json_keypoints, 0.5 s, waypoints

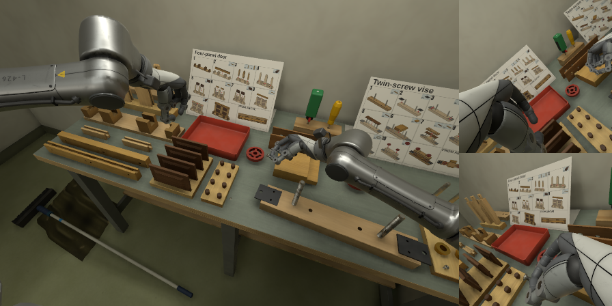R 631 -27 949, -25 75 -61, 97 18 -18, 0, tips 19 46 122, 19 60 124, 7 48 70, -11 46 62. L 575 240 1117, -1 -1 -100, -94 34 1, 5, tips 17 -35 123, 19 -67 124, 7 -47 80, -11 -43 71. Base. Head 11 46. Camera 135 16 1470, 68 13 -72, 18 -98 0
{"right": {"points": [660.8, -117.1, 1022.8, 620.8, -29.2, 950.9, 640.2, -25.6, 947.4], "thumb": [19.0, 46.4, 122.2], "index": [19.3, 59.9, 123.6], "middle": [7.1, 47.8, 69.7], "ring": [-10.7, 45.7, 61.9]}, "left": {"points": [575.9, 240.4, 1237.0, 562.9, 244.0, 1117.1, 586.7, 235.4, 1116.9], "thumb": [17.1, -35.2, 122.8], "index": [18.5, -66.6, 124.0], "middle": [7.0, -46.9, 79.9], "ring": [-10.7, -43.3, 71.3]}, "base": [0.0, 0.0, 0.000], "head": [0.186, 0.800]}

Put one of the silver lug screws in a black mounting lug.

{"right": {"points": [675.7, -148.1, 983.8, 632.4, -46.1, 936.6, 652.0, -40.7, 934.8], "thumb": [19.0, 51.3, 120.0], "index": [20.0, 55.4, 121.6], "middle": [7.0, 48.1, 70.4], "ring": [-10.7, 45.8, 61.9]}, "left": {"points": [576.0, 241.0, 1236.6, 563.0, 244.6, 1116.7, 586.6, 236.1, 1116.5], "thumb": [17.3, -35.9, 122.8], "index": [18.5, -66.2, 123.9], "middle": [6.9, -46.2, 79.3], "ring": [-10.7, -43.3, 71.4]}, "base": [0.6, -0.5, 0.000]}
